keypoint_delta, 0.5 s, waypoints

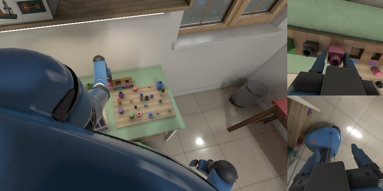R 304 760 -13, 0 100 0, 82 0 -57, 94. L -297 809 615, 0 100 -1, 98 0 20, 51. Base. Head 30 59. Camera 891, 0 86 51, 100 0 0

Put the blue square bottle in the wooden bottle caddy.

R500500500 L501481500504500501495501500 B500500500
